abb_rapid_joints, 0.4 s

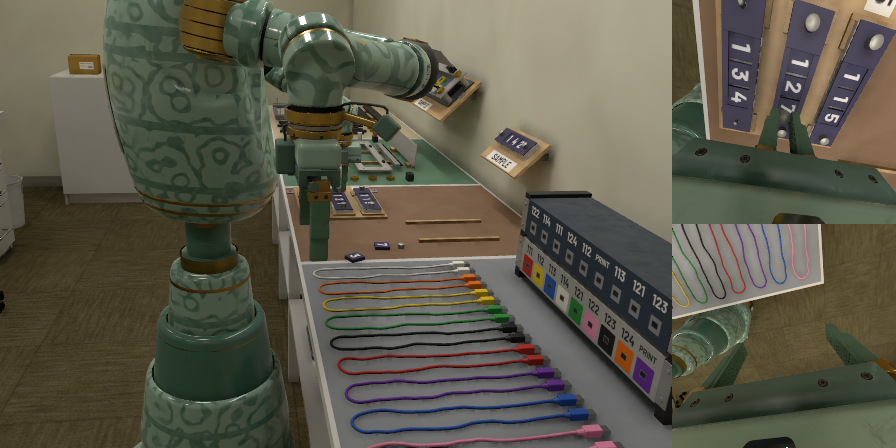R joints 82 15 89 118 56 122 6, 159 -580 289, 0 0 -100, 0 -100 0, 110. L joints 38 64 -68 110 81 -84 -19, 342 334 69, 1 0 -100, 100 -1 1, 15. Torso joints 434. Base. Camera 75 -1277 557, 15 93 -34, 99 -15 3
T_ROB_R: MoveAbsJ [82.5,14.7,88.9,118.2,55.5,121.5,6.0], vmax, fine, tool0;
T_ROB_R: g_MoveTo 110.0;
T_ROB_L: MoveAbsJ [37.5,64.1,-68.3,109.9,81.4,-83.7,-19.4], vmax, fine, tool0;
T_ROB_L: g_MoveTo 15.0;
Set_torso [433.8];
Set_base [0.0,0.0,0.0];

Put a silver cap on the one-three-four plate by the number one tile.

T_ROB_R: MoveAbsJ [82.4,14.6,88.9,118.2,55.6,121.5,6.1], vmax, fine, tool0;
T_ROB_L: MoveAbsJ [29.4,79.0,-68.0,111.6,79.6,-67.1,-33.2], vmax, fine, tool0;
T_ROB_L: g_MoveTo 8.0;
